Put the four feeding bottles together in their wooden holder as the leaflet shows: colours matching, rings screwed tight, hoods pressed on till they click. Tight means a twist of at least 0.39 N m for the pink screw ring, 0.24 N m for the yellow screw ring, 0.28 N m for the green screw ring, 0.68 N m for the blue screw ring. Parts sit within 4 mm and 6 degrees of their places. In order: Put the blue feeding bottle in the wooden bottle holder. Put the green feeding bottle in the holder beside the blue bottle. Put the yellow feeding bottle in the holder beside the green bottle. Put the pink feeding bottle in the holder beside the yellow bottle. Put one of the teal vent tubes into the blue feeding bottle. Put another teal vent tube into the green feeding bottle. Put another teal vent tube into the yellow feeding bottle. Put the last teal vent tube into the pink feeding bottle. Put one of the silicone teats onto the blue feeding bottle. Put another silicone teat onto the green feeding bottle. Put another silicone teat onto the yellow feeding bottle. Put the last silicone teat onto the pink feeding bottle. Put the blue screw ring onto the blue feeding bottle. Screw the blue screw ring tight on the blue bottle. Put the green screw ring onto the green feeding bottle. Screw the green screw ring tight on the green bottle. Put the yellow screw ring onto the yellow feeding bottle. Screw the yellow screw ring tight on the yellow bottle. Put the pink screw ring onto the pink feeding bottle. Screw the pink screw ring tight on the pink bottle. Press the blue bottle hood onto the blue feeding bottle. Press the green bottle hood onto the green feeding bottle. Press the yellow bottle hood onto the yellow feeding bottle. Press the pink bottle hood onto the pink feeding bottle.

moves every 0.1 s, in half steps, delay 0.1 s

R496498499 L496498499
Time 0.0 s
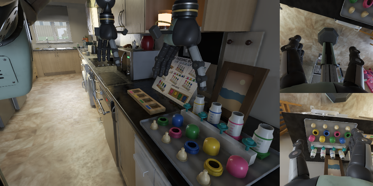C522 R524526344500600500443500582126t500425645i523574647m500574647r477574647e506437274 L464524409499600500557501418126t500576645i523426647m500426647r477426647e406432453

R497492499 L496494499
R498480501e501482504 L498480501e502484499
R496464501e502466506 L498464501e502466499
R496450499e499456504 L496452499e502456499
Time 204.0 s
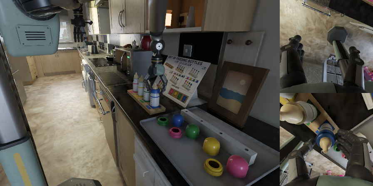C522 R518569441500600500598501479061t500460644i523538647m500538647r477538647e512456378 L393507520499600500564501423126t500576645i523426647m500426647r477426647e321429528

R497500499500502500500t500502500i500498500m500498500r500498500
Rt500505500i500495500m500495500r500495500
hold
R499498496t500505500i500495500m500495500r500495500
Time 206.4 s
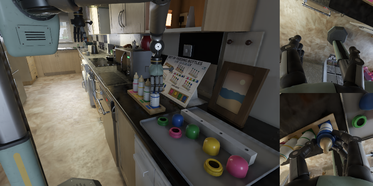C522 R517569441500600500491500400050t500465644i523523646m500532646r477520647e513465374 L393507520500600500564501423126t500576645i523426647m500426647r477426647e321429528

R497506497498604501500e503516501
R497506497498602501500
R497508497498604501500
R497508497498606501500
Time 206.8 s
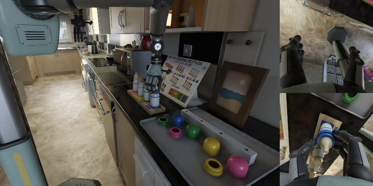C522 R517569441500600500423500436050t500465644i523523646m500532646r477520647e513469373 L393507520499600500564501423126t500576645i523426647m500426647r477426647e321429528

R496510495498604501500
R496512495498602501500e499518503
R496512495499602503500
R497512497499602503500e501510508
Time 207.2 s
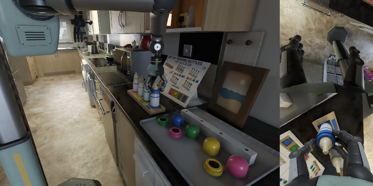C522 R517569442500600501400500509050t500464644i523523646m500532646r477520646e513473372 L393507520500600500564501423126t500576645i523426647m500426647r477426647e321429528

R497514497498604501500e499506511
R496514495498604501500e497512505
R496516495501602502500e499504504 Le505492503
R498516494501602502500e502504506
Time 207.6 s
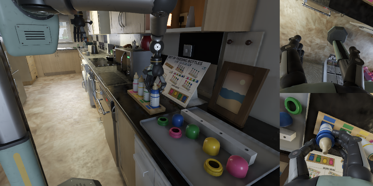C522 R518570442501600501436500577050t500464644i523523646m500531646r477520646e513472373 L393507520500600500564501423126t500576645i523426647m500426647r477426647e321428528

R498516494499604503500e499516504
R498518494499604503500e499514504
R498518494501594502500e502506506
R496518495500586500500e499510503
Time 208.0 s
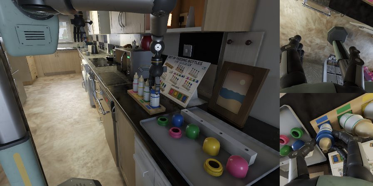C522 R518570442500600500506500600050t500464644i523522646m500531646r477520646e513473373 L393507520499600500564501423126t500576645i523426647m500426647r477426647e321429528

R496518495498576501500 Le503496501
R498518494499566503500
R498516492501552502500e501506502
R498516492500542500500e500488506
